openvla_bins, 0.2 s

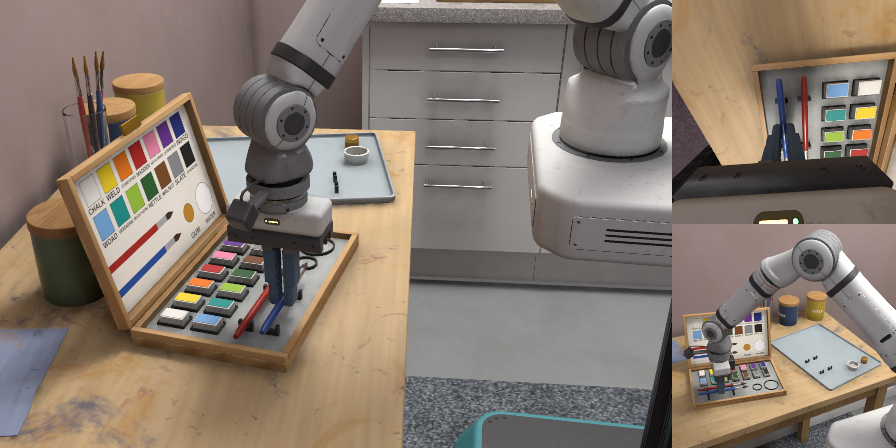R -62 81 970, 1 89 46, -96 -12 26, 7. Base. Camera 562, -1 -89 -46

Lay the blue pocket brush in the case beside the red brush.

128 133 131 128 128 128 1 128 128 128
